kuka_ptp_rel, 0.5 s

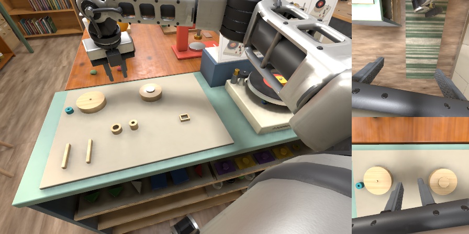R joints 96 25 -92 79 -98 84 58, 569 -116 105, 27 -3 -96, -7 -100 1, 32. L joints 129 85 -98 124 111 -114 104, 289 353 210, 1 0 -100, -87 49 0, 110. Torso joints 315. Base. Head -32 48. Camera 107 -41 387, 57 -36 -74, -53 -85 0

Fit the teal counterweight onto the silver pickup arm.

R: PTP_REL {A1 0.04, A2 0.26, A3 -0.01, A4 0.26, A5 -0.01, A6 0.05, A7 -0.01}
L: PTP_REL {A1 -0.16, A2 -0.13, A3 -0.06, A4 -0.22, A5 -0.16, A6 0.18, A7 -0.15}
SET_base({forward 0.0, left 0.0, turn_left 1.56})
